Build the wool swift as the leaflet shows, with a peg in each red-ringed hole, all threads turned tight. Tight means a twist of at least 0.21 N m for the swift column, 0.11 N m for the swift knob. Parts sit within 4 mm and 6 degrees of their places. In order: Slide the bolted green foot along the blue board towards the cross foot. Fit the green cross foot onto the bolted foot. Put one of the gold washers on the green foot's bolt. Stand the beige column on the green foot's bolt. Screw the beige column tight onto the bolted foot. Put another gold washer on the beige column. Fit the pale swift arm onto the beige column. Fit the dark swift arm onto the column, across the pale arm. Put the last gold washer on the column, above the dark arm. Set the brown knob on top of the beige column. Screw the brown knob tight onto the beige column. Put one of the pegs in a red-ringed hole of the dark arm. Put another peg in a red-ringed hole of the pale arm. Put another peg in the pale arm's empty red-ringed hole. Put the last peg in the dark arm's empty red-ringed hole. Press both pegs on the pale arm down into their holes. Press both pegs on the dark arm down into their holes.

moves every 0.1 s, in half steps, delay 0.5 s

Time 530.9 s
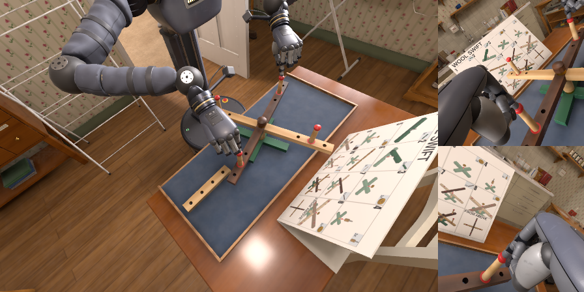C558 R499615317527592472541463417000t521543581i518544623m506543575r490540566l478538560e396570357 L541615391499592462474537589000t521456580i517450625m506456575r490460567l478461560e581588498

R428466493494502510500 L577496553506496486500i500501500
R428482493496502510500 L571500549506498488500e507470572
R442494493496502508500 L555506537506500492500e503476554
R460504495498502506500 L540510523504498492500e501488536
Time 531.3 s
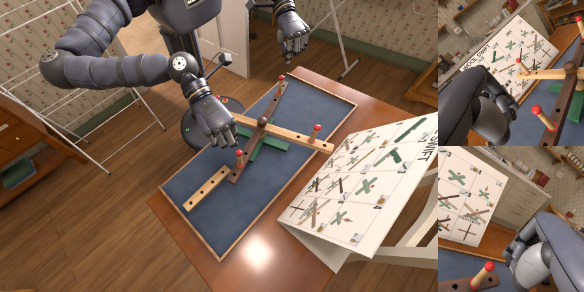C558 R495603317524593471542463417000t521543581i518544623m506543575r490540566l478538560e392563358 L549606397507594465476535590000t521456580i517452625m506456575r490460567l478461560e585580503

R480506496 L522510512
R494504498500500502500
hold
hold
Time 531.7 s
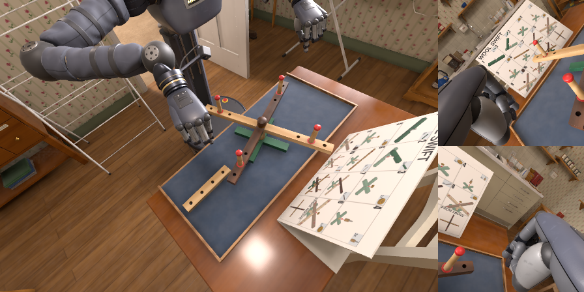C558 R481597315518593468543463418000t521543581i518544623m506543575r490540566l478538560e383561362 L564606406515594469477534591000t521456580i517452624m506456575r490460567l478461560e586575515

hold
hold
hold
hold
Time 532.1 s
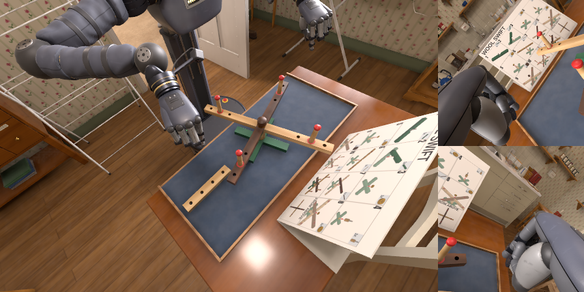C558 R477598315515593467543463418000t521543581i518544623m506543575r490540566l478538560e379560364 L568607409518594470477533591000t521456580i517453624m506456575r490460567l478461560e586574520

hold
hold
hold
hold
